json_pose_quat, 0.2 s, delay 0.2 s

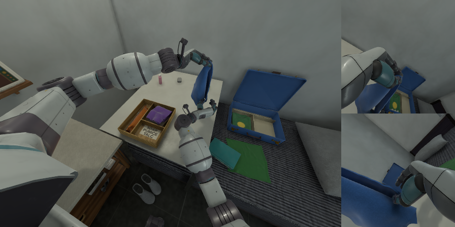R 786 13 173, 100 7 -7, 7 -100 1, 32, tips 22 32 154, 29 84 155, 6 84 154. L 823 70 406, 31 -89 -34, -94 -33 0, 0, tips 18 -48 153, 30 -63 154, 4 -63 156. Base. Head 22 49. Camera 173 29 690, 61 25 -75, 37 -93 0
{"right": {"position": [0.786, 0.013, 0.173], "rotation": [0.021, -0.730, -0.028, -0.682], "gripper": 0.032, "thumb": [0.022, 0.032, 0.154], "index": [0.029, 0.084, 0.155], "middle": [0.006, 0.084, 0.154]}, "left": {"position": [0.823, 0.070, 0.406], "rotation": [0.333, 0.669, -0.472, 0.468], "gripper": 0.000, "thumb": [0.018, -0.048, 0.153], "index": [0.030, -0.063, 0.154], "middle": [0.004, -0.063, 0.156]}, "base": [0.000, 0.000, 0.000], "head": [0.383, 0.849]}

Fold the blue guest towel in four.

{"left": {"position": [0.823, 0.070, 0.407], "thumb": [0.025, -0.077, 0.141], "index": [0.029, -0.044, 0.145], "middle": [0.007, -0.050, 0.149]}}
